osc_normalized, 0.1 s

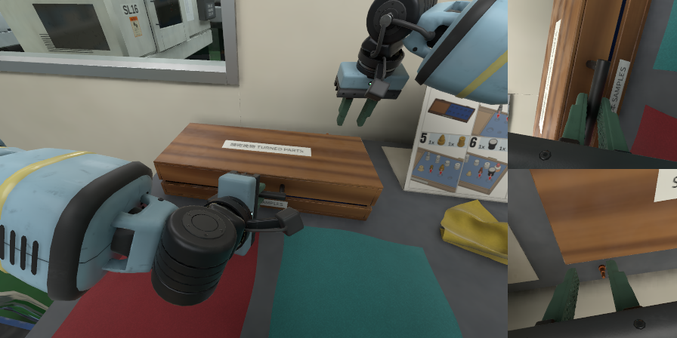R 663 -264 148, 26 -5 -96, 18 98 0, 34. L 522 -40 75, 80 -40 -46, -45 12 -88, 14. Base. Head -5 40. Camera 242 -7 372, 76 -7 -64, -9 -100 0

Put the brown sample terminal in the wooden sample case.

[0.110, -0.005, -0.018, 0.000, 0.000, 0.000, 0.38, 0.000, 0.000, 0.000, 0.000, 0.000, 0.000, 0.78, 0.000, 0.000, 0.000, 0.000, 0.000]
